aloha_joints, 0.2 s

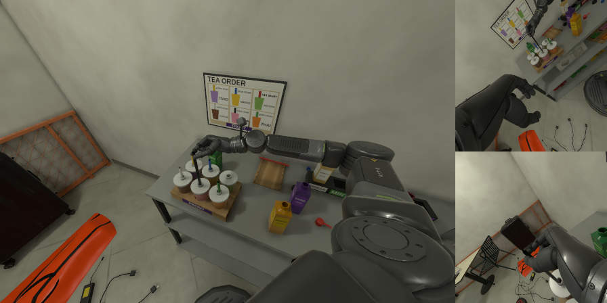R joints 59 67 -70 108 132 -18 21, 481 -147 302, -4 95 -31, 100 5 0, 0, tips 16 36 124, 16 55 126, 7 45 65, -10 42 58, -22 41 52. L joints 55 77 -24 114 112 -87 -21, 350 313 380, 1 0 -100, -50 87 -1, 37, tips 15 -20 124, 24 -73 125, 7 -73 125, -10 -40 66, -22 -39 60. Torso joints 363. Base. Head -30 40. Camera 67 -42 664, 66 -38 -65, -50 -87 0
[0.964, 1.348, -0.416, 1.996, 1.948, -1.524, -0.372, 0.39, 0.015, -0.020, 0.124, 0.024, -0.073, 0.125, 0.007, -0.073, 0.125, -0.010, -0.040, 0.066, -0.022, -0.039, 0.060, 1.038, 1.172, -1.216, 1.885, 2.307, -0.309, 0.363, 0.00, 0.016, 0.036, 0.124, 0.016, 0.055, 0.126, 0.007, 0.045, 0.065, -0.010, 0.042, 0.058, -0.022, 0.041, 0.052, 0.363, 0.000, 0.000, 0.000, -0.524, 0.698]

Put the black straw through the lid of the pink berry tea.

[0.964, 1.348, -0.416, 1.997, 1.948, -1.524, -0.372, 0.39, 0.015, -0.021, 0.124, 0.024, -0.073, 0.125, 0.007, -0.073, 0.125, -0.010, -0.040, 0.065, -0.021, -0.039, 0.060, 1.007, 1.168, -1.201, 1.881, 2.317, -0.307, 0.337, 0.00, 0.017, 0.043, 0.122, 0.017, 0.048, 0.124, 0.007, 0.045, 0.065, -0.010, 0.041, 0.058, -0.021, 0.041, 0.052, 0.362, 0.000, 0.000, 0.000, -0.524, 0.698]
